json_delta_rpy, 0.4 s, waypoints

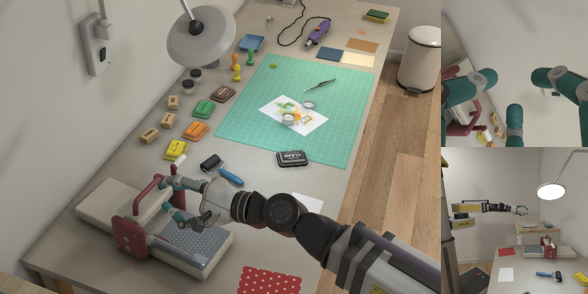R 402 -596 1117, 64 -74 -21, -44 -58 69, 38, tips 0 -27 146, 23 13 146, -23 14 146. Camera 576 77 1822, -29 -70 -65, -92 39 0

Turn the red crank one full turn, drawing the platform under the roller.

{"arm": {"position": {"x": 0.0, "y": -0.1, "z": -104.2}, "rotation": {"roll": -0.7, "pitch": -0.6, "yaw": 0.0}, "grip": 0.27, "thumb": {"thumb_x": 0.0, "thumb_y": -0.1, "thumb_z": 0.0}, "index": {"index_x": 0.3, "index_y": 0.1, "index_z": 0.1}, "middle": {"middle_x": 0.5, "middle_y": -0.4, "middle_z": -0.3}}}
